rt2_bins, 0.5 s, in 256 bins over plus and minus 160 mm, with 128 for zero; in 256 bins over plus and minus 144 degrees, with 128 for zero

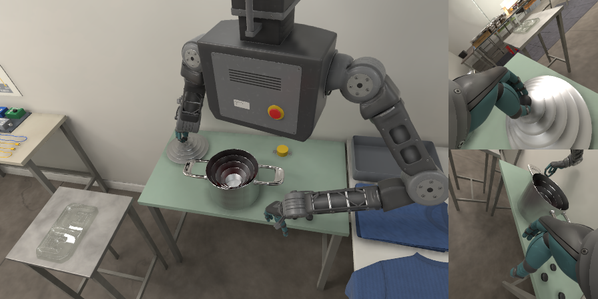R -141 -95 151, -7 -15 -99, 46 87 -17, 79, tips 15 0 124, 21 93 125, 4 94 126, -12 94 122. L 184 571 90, 0 0 -100, 100 -1 0, 23, tips 14 -27 124, 23 -65 125, 6 -66 125, -10 -43 56. Base. Camera -692 -292 1171, 58 40 -71, 47 -87 -11

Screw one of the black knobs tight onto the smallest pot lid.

0 128 128 128 128 128 128 46 128 128 128 128 128 128 128 128 128 128 128 128 128 128 121 128 128 128 233 128 128 128 128 128 128 128 128 128 128 128 128 128 128 128
